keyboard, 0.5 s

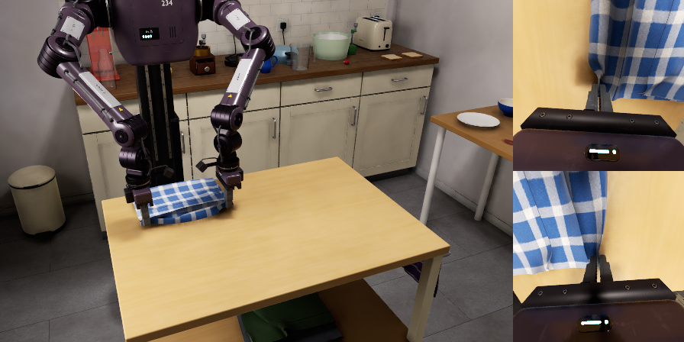R -329 753 1109, 4 100 -2, 38 -4 -92, 5. L -89 753 1206, -2 100 -5, -38 4 92, 3. Base. Camera 1597, 0 47 88, 100 0 0

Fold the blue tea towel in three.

R> a15 r33 w32 k9 l4 x5 L> a14 r33 w33 k9 l3 x1
